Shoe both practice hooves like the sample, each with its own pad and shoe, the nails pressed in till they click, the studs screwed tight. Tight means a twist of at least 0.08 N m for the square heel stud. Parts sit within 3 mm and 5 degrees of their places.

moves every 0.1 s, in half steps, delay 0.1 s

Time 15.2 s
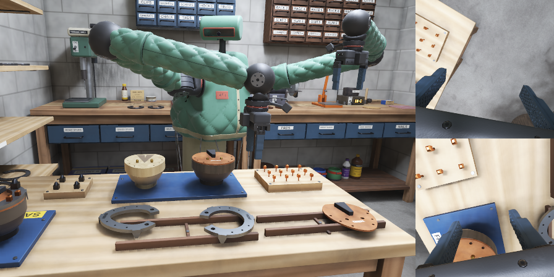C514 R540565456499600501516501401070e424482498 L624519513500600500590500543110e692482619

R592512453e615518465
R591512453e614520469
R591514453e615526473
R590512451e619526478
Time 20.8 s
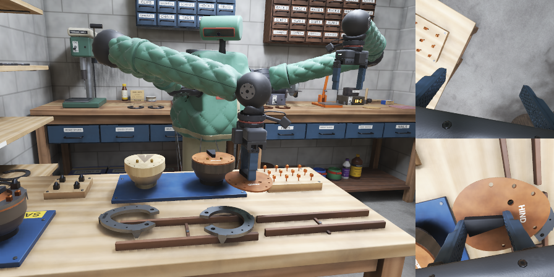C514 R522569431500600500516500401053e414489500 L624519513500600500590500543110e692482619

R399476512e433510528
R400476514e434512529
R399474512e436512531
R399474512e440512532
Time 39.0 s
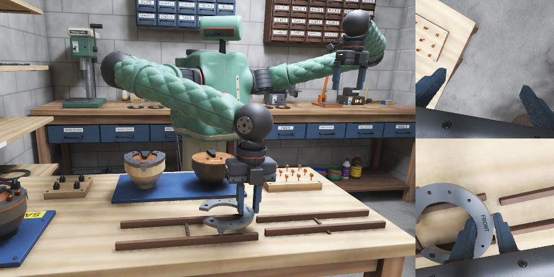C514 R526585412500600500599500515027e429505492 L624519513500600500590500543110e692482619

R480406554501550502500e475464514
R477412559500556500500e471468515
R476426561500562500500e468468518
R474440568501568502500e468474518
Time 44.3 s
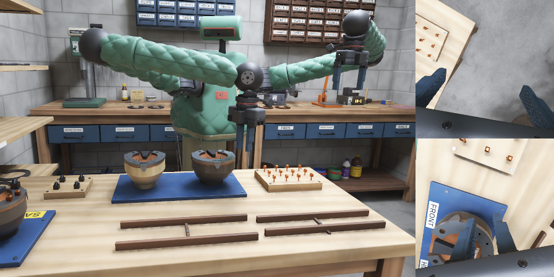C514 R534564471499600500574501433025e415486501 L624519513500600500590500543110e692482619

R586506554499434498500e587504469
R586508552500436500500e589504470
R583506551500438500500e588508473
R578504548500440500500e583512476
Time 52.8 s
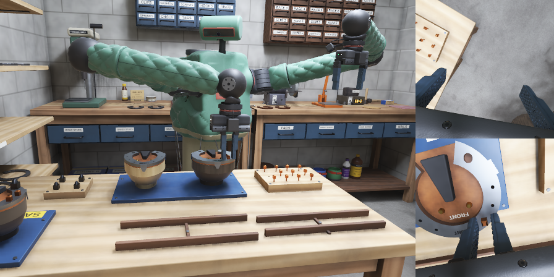C514 R517569460500600494599501516019e399494506 L624519513500600500590500543110e692482619

R552454514502500501500
R590478522504500501500e588480460
R603514527504500501500e602488456
R598540524504500499500e599504459
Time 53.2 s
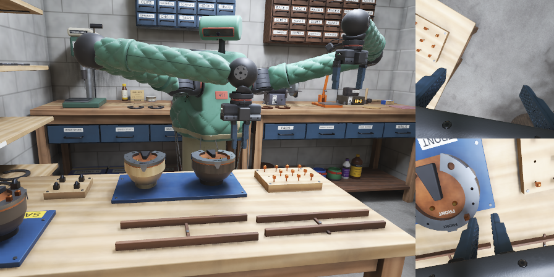C514 R530561464500600496599501516019e413489501 L624519514500600500590500543110e692482619

R590556524504500499500
R581558522504500499500
R568560520
R550560515502500499500
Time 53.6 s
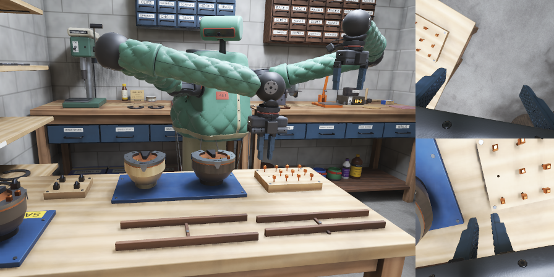C514 R549574468500600499599500516019e429493494 L624519513500600500590500543110e692482619

R527556509e545530483
R509550504e528528488
R501530502e519518493
Re511514495
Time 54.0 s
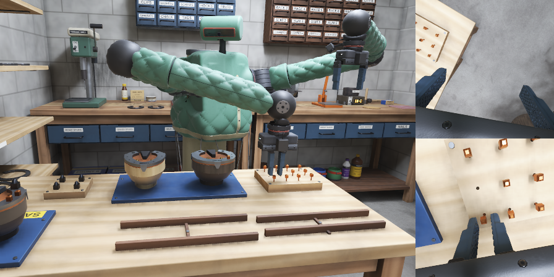C514 R555586469500600500599500516019e434497492 L624519513500600500590500543110e692482619

hold
hold
R498498499
R495496495500500500480
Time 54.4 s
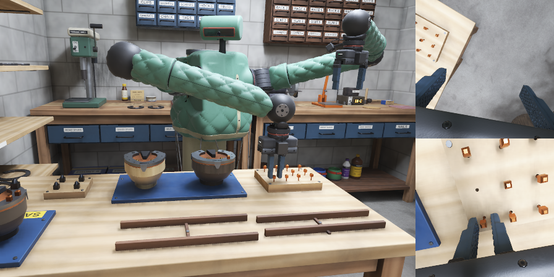C514 R555586469500600500599500516019e434498492 L624519514500600500590500543110e692482619

hold
R498496501
hold
hold
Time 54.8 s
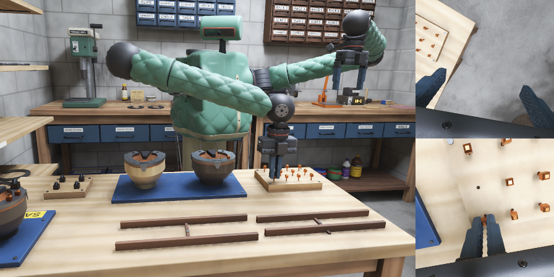C514 R554586468500600500599500516007e434498492 L624519514500600500590500543110e692482619

hold
hold
R499472502
R496442501
R485418500e494468508
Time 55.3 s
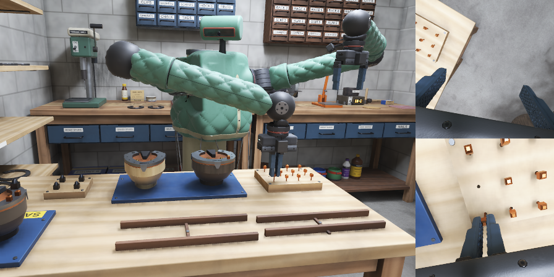C514 R554581468500600500599500516007e433496492 L624519513500600500590500543110e692482619

R470410496
R446414493498500501500
R426432488
R414436483498500501500e434488525
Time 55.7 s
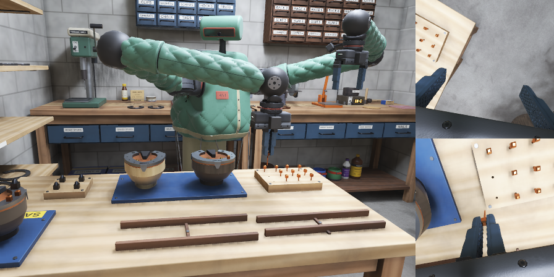C514 R543564466500600498599500516007e421489497 L624519514500600500590500543110e692482619

R410440482e435490527
R410452484499500502500e435500527
R406468483497500503500e433512528
R401486483496500501500e434518529
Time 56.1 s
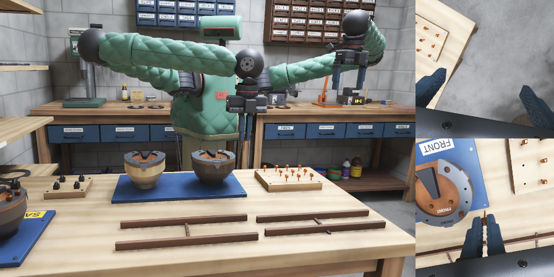C514 R523554462499600497599501516007e404489505 L624519514500600500590500543110e692482619

R399494481496500501500e434522531
R405498481e439520532
R421502487
R443512491499500502500
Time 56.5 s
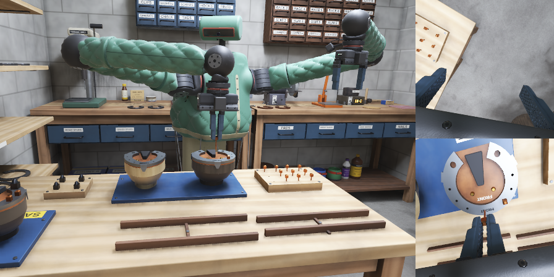C514 R503554458499600495599501516007e388493514 L624519513500600500590500543110e692482619

R465518495
R485512500
hold
hold
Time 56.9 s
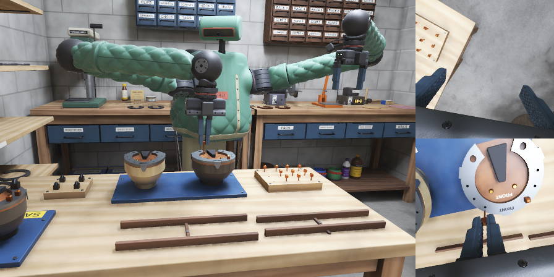C514 R498557457498600495599502516007e385495515 L624519513500600500590500543110e692482619

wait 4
R501496504
hold
hold
hold
R501504502499500498500
R501510502499502496500
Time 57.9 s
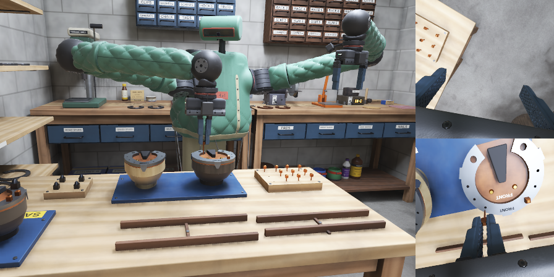C514 R498557458499600495599502516007e384496516 L624519513500600500590500543110e692482619

R501514502
R503516503
R503522503
R501526502
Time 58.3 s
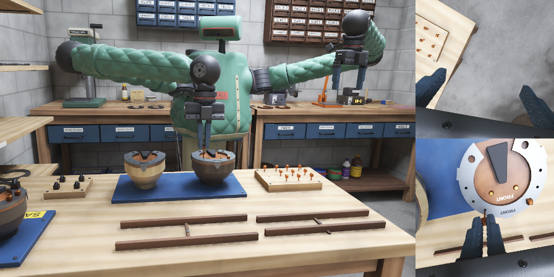C514 R498561458500600495599501516007e384497515 L624519513500600500590500543110e692482619

R501528502
R501530502e512502490
R501528502e512500490
R501524504e510504491
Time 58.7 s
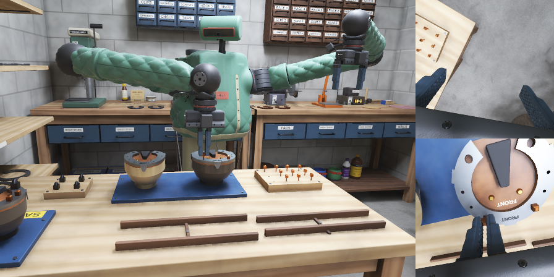C514 R498567458500600494599501516007e384498515 L624519514500600500590500543110e692482619

R499518504e510506491
Re512506490
hold
hold
R501502504
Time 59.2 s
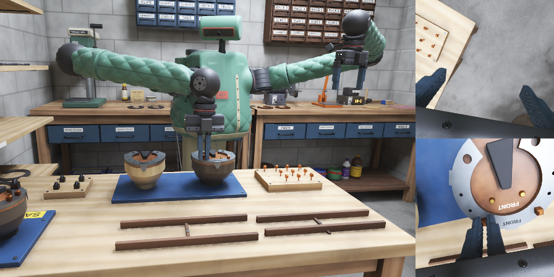C514 R498569458500600494599501515007e384499515 L624519513500600500590500543110e692482618

R501498504500500500512
hold
hold
R501496504
R501492504
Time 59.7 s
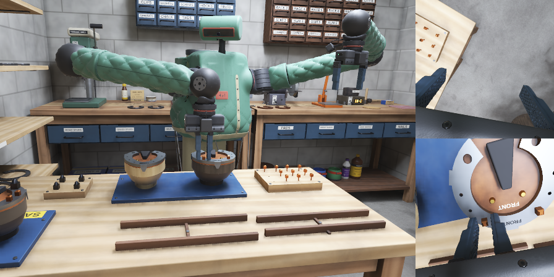C514 R498569458500600494599501515019e384499515 L624519513500600500590500543110e692482619

R504468505
R513446511
R544452531
R575472551502498501500e560474464
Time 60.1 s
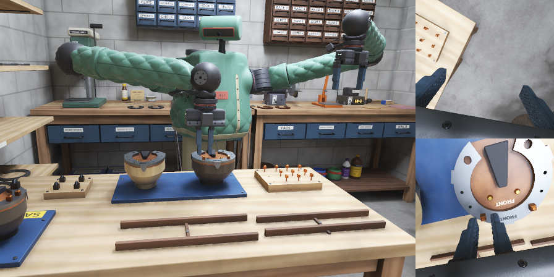C514 R500562459500600494599500515019e386496514 L624519513500600500590500543110e692482619

R593488563e575472458
R595496564504500501500e577480457
R595502564e582484458
R590506561e582484460
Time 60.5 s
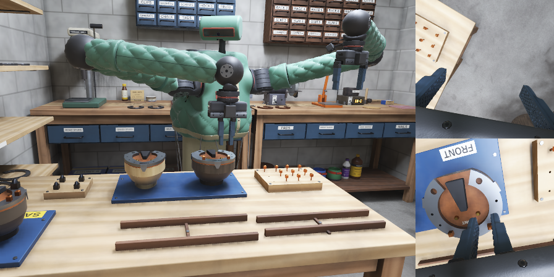C514 R520560471500600496599501516019e401491506 L624519513500600500590500543110e692482619

R589524562504500499500e586496459
R584544559e588504460
R578556555
R575556551502500499500
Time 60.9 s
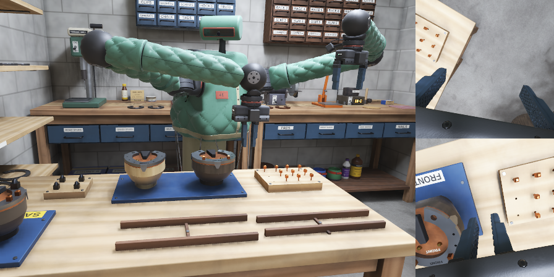C514 R539568484500600498599501516019e418490498 L624519513500600500590500543110e692482619

R557556540
R544558531e557526475
R521554517501500498500e537528483
R509548508e528528488
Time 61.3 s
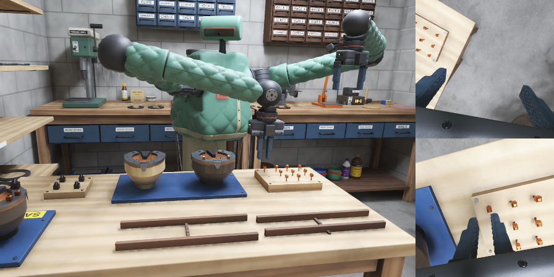C514 R551581491500600499599500516019e429494494 L624519513500600500590500543110e692482619

R499528502
R499508502
hold
hold
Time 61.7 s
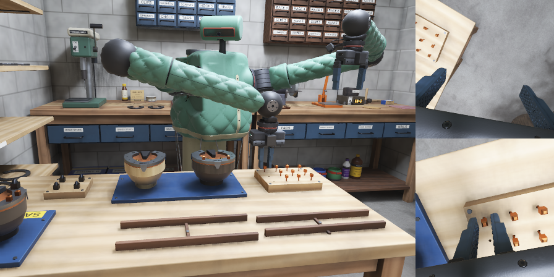C514 R551586492501600500599500516019e429496493 L624519514500600500590500543110e692482619

hold
hold
R498498501
R498498499
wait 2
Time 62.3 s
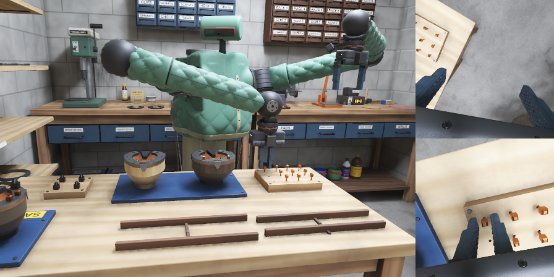C514 R551586491501600500599499516019e429496493 L624519513500600500590500543110e692482619

hold
R499498502500500500480
hold
hold
R501496502
